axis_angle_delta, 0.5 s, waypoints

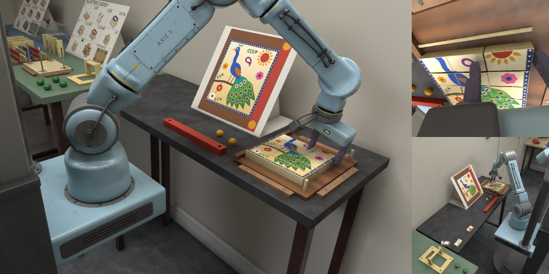R 496 -315 49, 14 21 -97, 0 -98 -21, 64. Base. Camera -249 -681 443, 63 64 -45, 73 -68 4

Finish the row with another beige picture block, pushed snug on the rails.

position: 0.0 0.0 0.4; rotation: 0.98 -0.20 -0.06 0.1
base: 0.0 0.0 0.0
